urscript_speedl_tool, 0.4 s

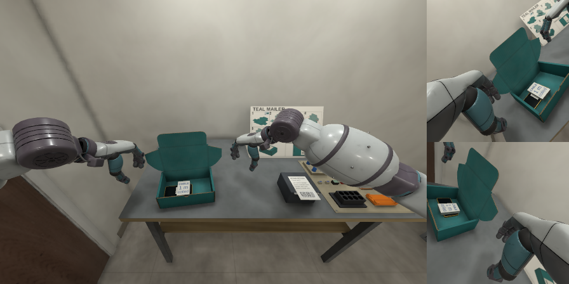R 133 425 470, -2 100 1, -62 -2 78, 73, tips 21 11 153, 30 105 155, 6 105 155. L -296 382 369, 2 100 8, -22 8 -97, 50, tips 21 -23 153, 30 -93 155, 6 -93 155. Base. Head 0 34. Camera 558, 0 57 83, 100 0 0

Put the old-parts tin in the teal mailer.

speedl(in_tool([-0.103, 0.047, 0.008, 0.01, -0.03, 0.72]), a=5) # right
rq_move(97) # right
set_thumb([0.000, 0.000, 0.000]) # right
set_index([0.000, 0.000, 0.000]) # right
set_middle([0.000, 0.000, 0.000]) # right
speedl(in_tool([0.000, 0.000, 0.000, 0.00, 0.00, 0.00]), a=5) # left
rq_move(148) # left
set_thumb([0.000, 0.000, 0.000]) # left
set_index([0.000, 0.000, 0.000]) # left
set_middle([0.000, 0.000, 0.000]) # left
set_base([0.000, 0.000, 0.000])
set_head([0.00, 0.00])
